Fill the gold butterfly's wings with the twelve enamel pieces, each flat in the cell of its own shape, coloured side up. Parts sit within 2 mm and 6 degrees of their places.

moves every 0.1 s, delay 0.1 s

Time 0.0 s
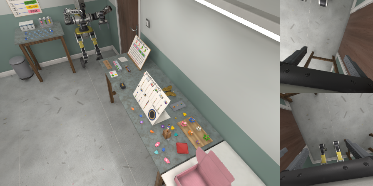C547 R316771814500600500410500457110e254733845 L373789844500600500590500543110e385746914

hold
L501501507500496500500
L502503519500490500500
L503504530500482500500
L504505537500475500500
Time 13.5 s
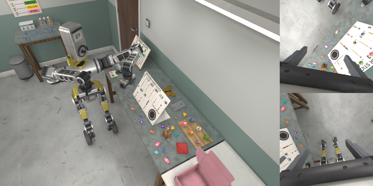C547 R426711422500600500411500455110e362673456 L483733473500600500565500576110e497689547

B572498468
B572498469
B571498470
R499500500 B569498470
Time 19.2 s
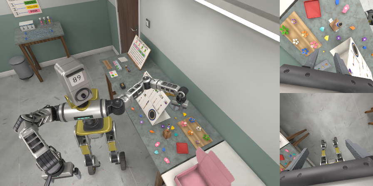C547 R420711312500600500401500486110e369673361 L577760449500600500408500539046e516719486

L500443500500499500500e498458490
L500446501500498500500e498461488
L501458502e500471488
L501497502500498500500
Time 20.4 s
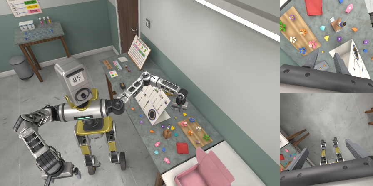C547 R419711312500600500401500486110e369673361 L577772450500600500405500533046e515712486

L499556500500499500500
L499551500500499500500e505519497
L500544500
L500533500
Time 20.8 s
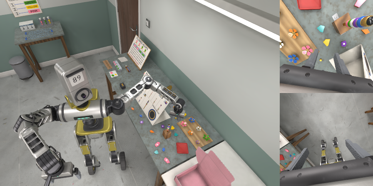C547 R419711312500600500401500486110e369673361 L577797450499600500405499530046e518720484

L500523501500499499500
L500512500
L500504500500500500500
hold
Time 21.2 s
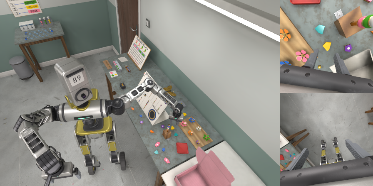C547 R419711312500600500401500486110e369673361 L577808450500600500404500529046e519724483

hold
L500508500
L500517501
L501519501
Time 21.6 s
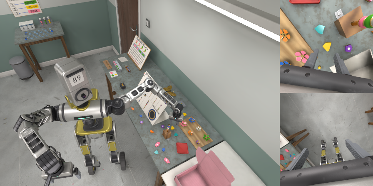C547 R419711312500600500401500486110e369673361 L577810450500600500404500530046e520725482

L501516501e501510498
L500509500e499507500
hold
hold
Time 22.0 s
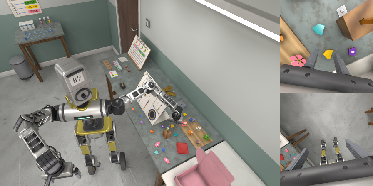C547 R419711312500600500401500486110e369673361 L577816450500600500405500530046e521728481

hold
L500501510505502498500
L500503520510504496500
L500503523512504496500
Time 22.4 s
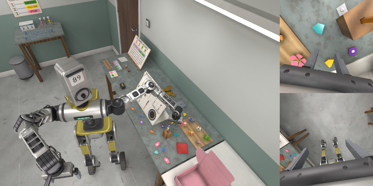C547 R419711312500600500401500486110e369673361 L577817452501600503405500531046e521727481

L499503523513501496500
L499503523513500495500
L500503522511500496500e501496499
L500506514507500498500
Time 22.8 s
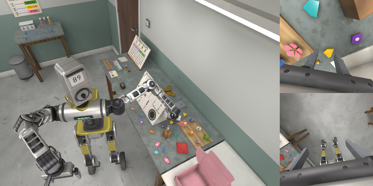C547 R419711312500600500401500486110e369673361 L576818463508597524406500534046e522723480

L500511504
L500511499
L500507500
L500504500
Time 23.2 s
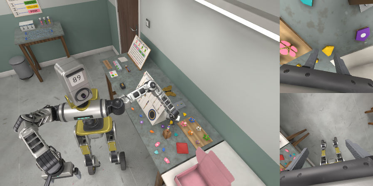C547 R419711312500600500401500486110e369673361 L576822465509596528406499534046e523724479

L500503500
hold
hold
L500500500500500500481
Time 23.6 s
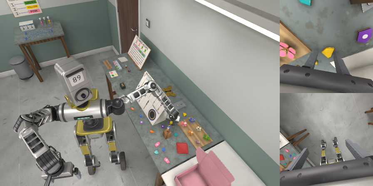C547 R419711312500600500401500486110e369673361 L576823465509596528406499534046e523725478

hold
hold
L500500499500500500496
hold
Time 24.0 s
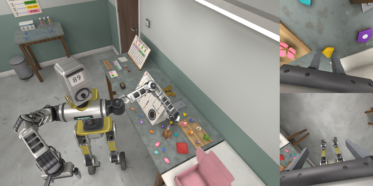C547 R419711312500600500401500486110e369673361 L576823465509596528406499534029e523725478

L500500500
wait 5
L500500501
hold
hold
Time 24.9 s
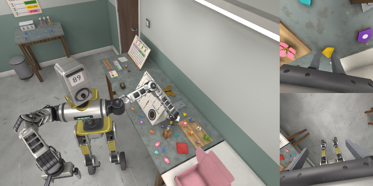C547 R419711312500600500401500486110e369673361 L576823465509596528406499534029e524725478

hold
L500497499500500500510
L500494497
L500494490500497500500
L500495483500494500500
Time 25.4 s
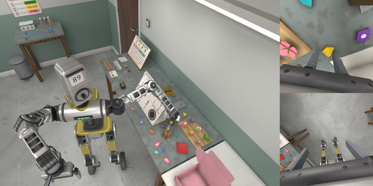C547 R419711312500600500401500486110e369673361 L576821464509596528405500532039e524724478

L501496477500493500500
L504498474500492500491e510504486
L507501476500491500500e510508484
L508503479500492500500e511509483
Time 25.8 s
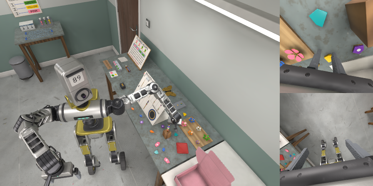C547 R419711312500600500401500486110e369673361 L578820454506596528402500522030e527724474

L506505485500495500500
L504506491500497500500
L502505496
L501503498500500499516
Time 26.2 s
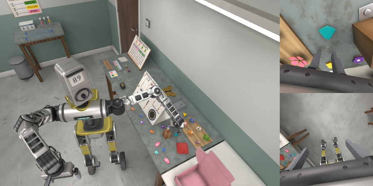C547 R419711312500600500401500486110e369673361 L580823449504596529401499514030e531727468

L500502500
L500501501500500500500
hold
L500499500499500500500
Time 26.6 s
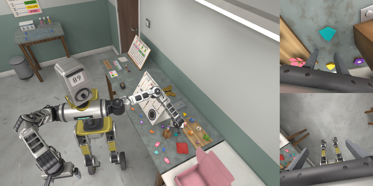C547 R419711312500600500401500486110e369673361 L580823449504596529401500514046e532727467

L500494499495500501500
L500488499490500502500
L499488499487500502500
L499491499486500502500
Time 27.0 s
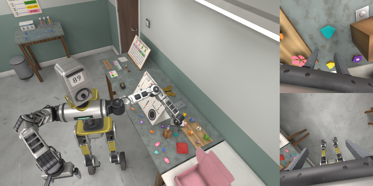C547 R419711312500600500401500486110e369673361 L580820448503598519401500514046e529727471

L500493498487500502500
L500494499488500502500
L500496499
L500499500498500501500
